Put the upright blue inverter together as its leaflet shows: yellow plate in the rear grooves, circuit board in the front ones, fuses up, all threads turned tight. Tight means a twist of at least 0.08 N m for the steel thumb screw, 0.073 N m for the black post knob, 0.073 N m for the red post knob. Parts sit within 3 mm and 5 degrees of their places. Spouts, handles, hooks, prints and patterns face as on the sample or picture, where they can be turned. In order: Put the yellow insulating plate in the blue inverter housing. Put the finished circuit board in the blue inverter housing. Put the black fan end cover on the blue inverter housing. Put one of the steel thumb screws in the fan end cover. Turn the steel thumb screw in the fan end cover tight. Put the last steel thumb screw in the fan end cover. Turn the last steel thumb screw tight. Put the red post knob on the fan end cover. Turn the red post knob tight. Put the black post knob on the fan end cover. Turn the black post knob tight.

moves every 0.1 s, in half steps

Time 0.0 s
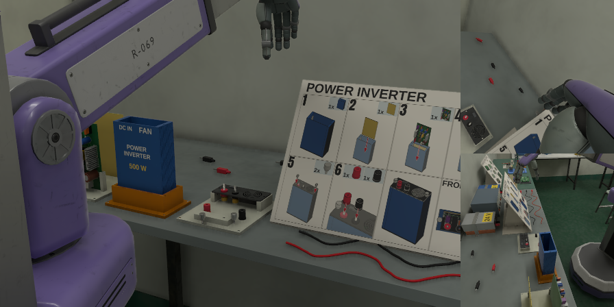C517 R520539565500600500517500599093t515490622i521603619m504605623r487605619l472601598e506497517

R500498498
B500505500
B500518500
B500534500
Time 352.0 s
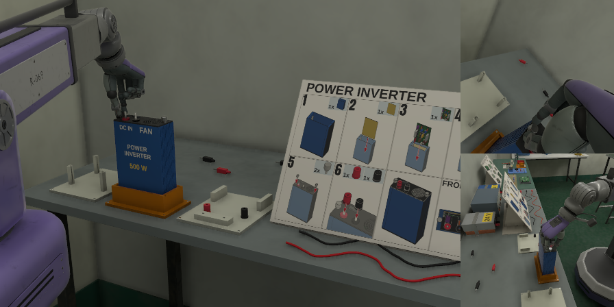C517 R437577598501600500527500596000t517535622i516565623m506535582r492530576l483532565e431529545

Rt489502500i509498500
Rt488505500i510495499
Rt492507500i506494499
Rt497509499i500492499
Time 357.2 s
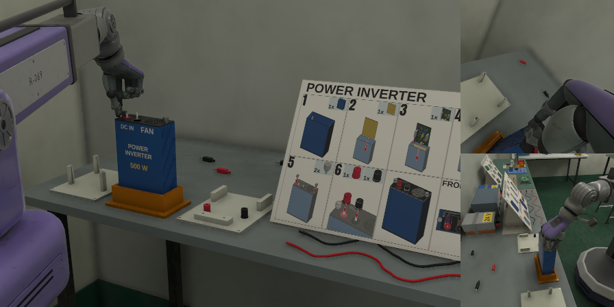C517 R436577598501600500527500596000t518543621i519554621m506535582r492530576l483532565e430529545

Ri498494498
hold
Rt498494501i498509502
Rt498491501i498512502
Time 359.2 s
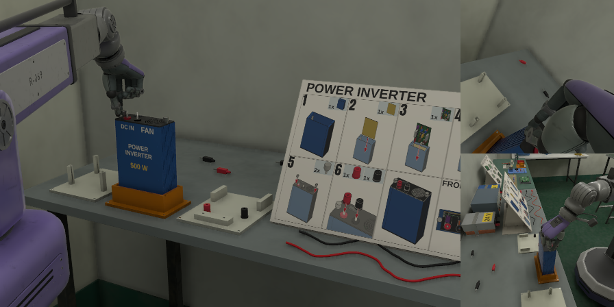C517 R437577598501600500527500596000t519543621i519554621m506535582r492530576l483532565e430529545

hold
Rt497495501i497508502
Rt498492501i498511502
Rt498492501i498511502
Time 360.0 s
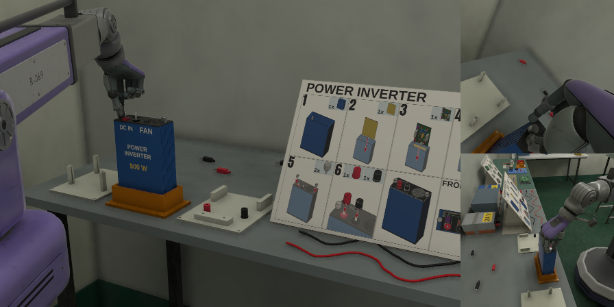C517 R437577598501600500527500596000t510536623i525564623m506535582r492530576l483532565e430529545

Rt494507499i504493499
Rt500511498i498490498
Rt504514496i494488497
Rt507512497
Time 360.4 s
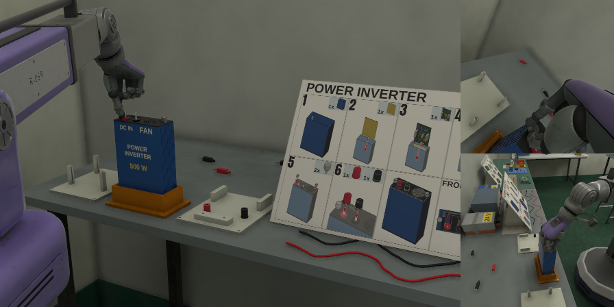C517 R437577598501600500527500596000t511539623i524554621m506536582r492530576l483532565e430529545

Ri497495498
Rt506511496
Rt506512495i498495498
Ri497494498
Rt506512494i496493497
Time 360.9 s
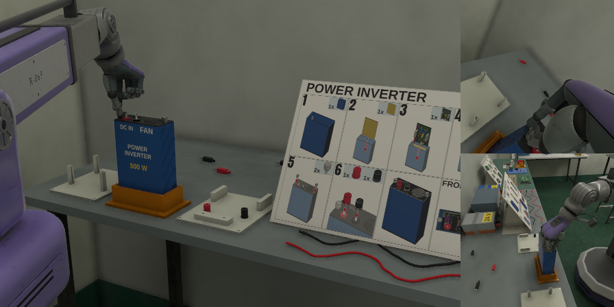C517 R437577598501600500527500596000t515540623i522555621m506536582r492530576l483532565e430529545

Rt505512494
Ri498493498
hold
Rt497496501i497507502
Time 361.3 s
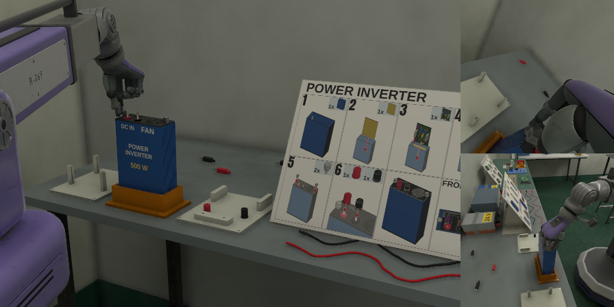C517 R437577598501600500527500596000t519543621i518554621m506535582r492530576l483532565e430529545

Rt498493501i498509502
Rt498491501i498511502
Rt497494500i501506501
Rt493498500i505502501
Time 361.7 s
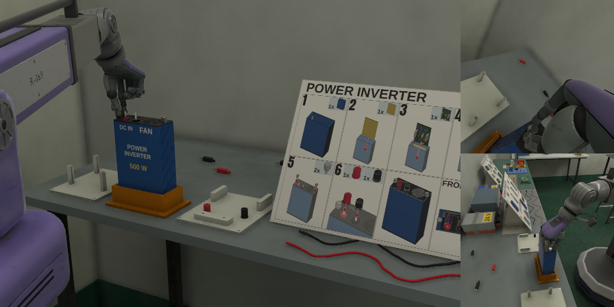C517 R437577598501600500527500596000t516535622i516565623m506535582r492530576l483532565e431529545

Rt489502500i509498500
Rt489505500i510495499
Rt492507500i506494499
Rt497509499i500492499
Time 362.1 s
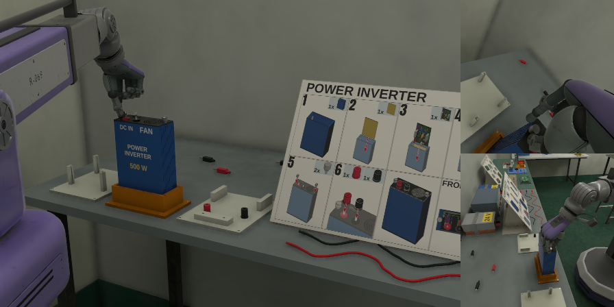C517 R437577598501600500527500596000t509537623i527561622m506535582r492530576l483532565e430529545

Rt503513497i496489497
Rt506515495i495488496
Rt507511497i497494498
Ri497495498
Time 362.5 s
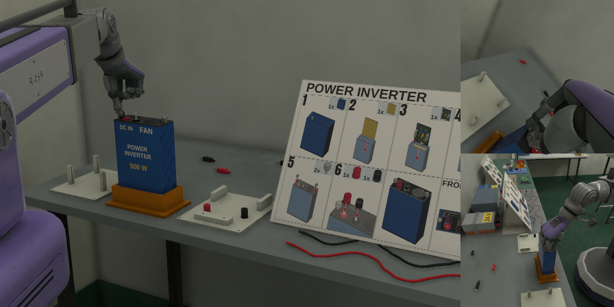C517 R437577598501600500527500596000t512539623i524554621m506536582r492530576l483532565e430529545

Rt506511496
Rt506512495i497494498
Rt506512494i497493498
Rt505512494i497492497
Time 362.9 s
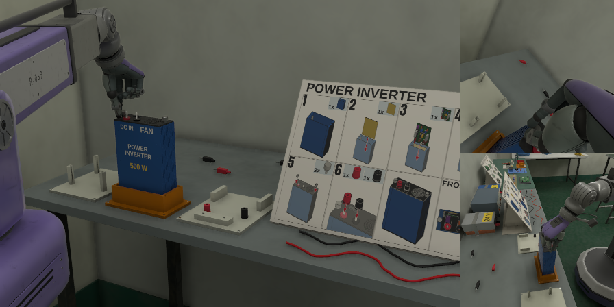C517 R436577598501600500527500596000t518541622i521555621m506535582r492530576l483532565e430529545

Ri497493497
hold
hold
Rt497494501i498508502
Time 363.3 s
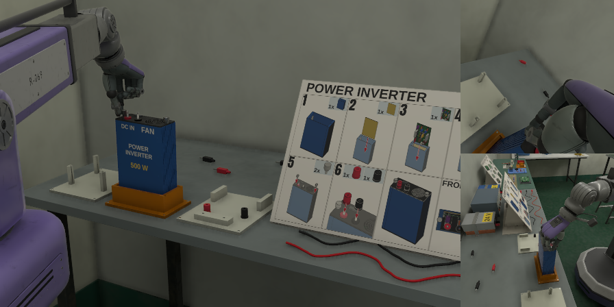C517 R437577598501600500527500596000t519543621i517554620m506535582r492530576l483532565e430529545

Rt498491501i498511502
Rt498491501i499511502
Rt494495500i503505501
Rt490500500i508500500
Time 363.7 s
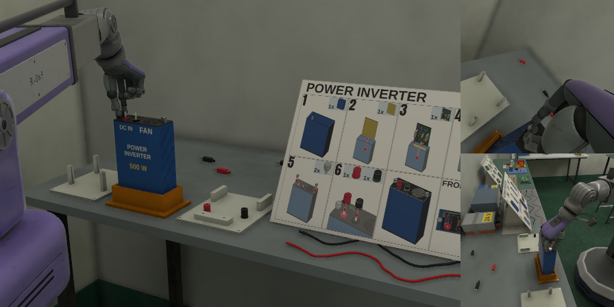C517 R437577598501600500527500596001t516534622i517566623m506535582r492530576l483532565e431529545

Rt488504500i510496500
Rt490506500i509494499
Rt495508499i503493499
Rt501511498i497490498
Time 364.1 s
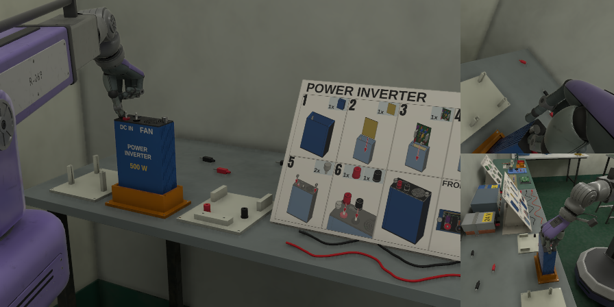C517 R437577598501600500527500596000t509537623i528560622m506536582r492530576l483532565e430529545

Rt505515496i494488496
Rt507511497i495492497
Ri497495498
Rt506511496
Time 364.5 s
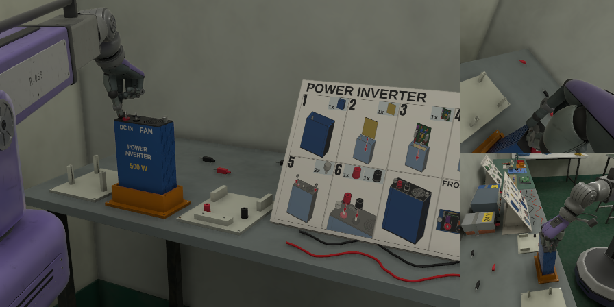C517 R437577598501600500527500596000t512539623i523555621m506536582r492530576l483532565e430529545

Rt506512495i498494498
Ri497493498
Rt506512494
Ri497492497
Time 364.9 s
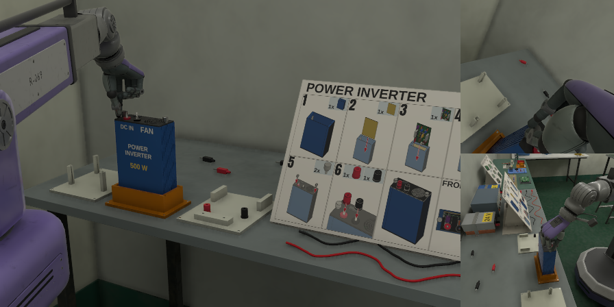C517 R436577598501600500527500596000t517542622i520555621m506535582r492530576l483532565e430529545

Rt503511495
hold
Rt498495501i498507502
Rt498492501i498510502
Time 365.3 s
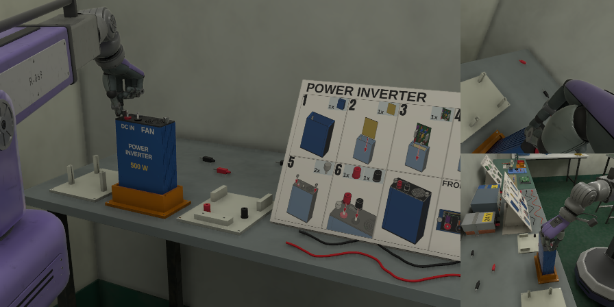C517 R437577598501600500527500596000t519542621i517555621m506535582r492530576l483532565e430529545

Rt498491501i498511502
Rt496494500i501506501
Rt492499500i505501500
Rt489503500i510497500
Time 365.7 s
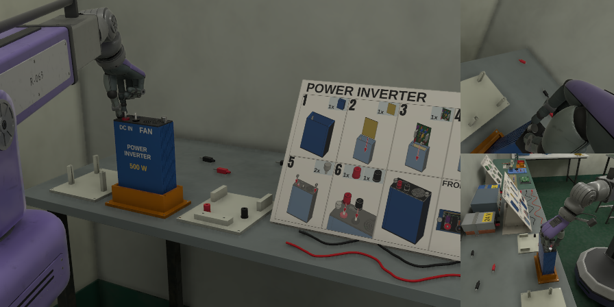C517 R437577598501600500527500596001t514534622i518565623m506535582r492530576l483532565e431529545

Rt489506500i510495499
Rt493507499i506494499
Rt498510498i499492498
Rt504514496i495489497
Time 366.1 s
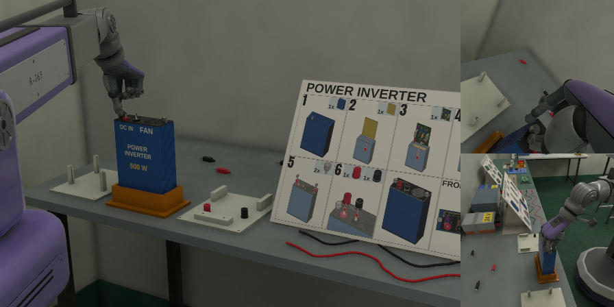C517 R437577598501600500527500596000t510538623i527558622m506536582r492530576l483532565e430529545

Rt506515496i495488497
Rt507511497i497494498
Ri497495498
Rt506511496i497494498
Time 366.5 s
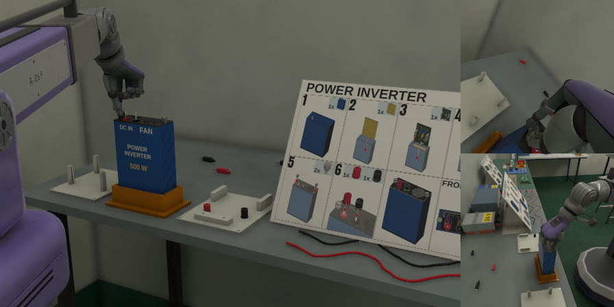C517 R437577598501600500527500596000t513539623i523554621m506536582r492530576l483532565e430529545

Rt506512495i497494498
Rt506513494i497493498
Ri497493498
Rt503511494
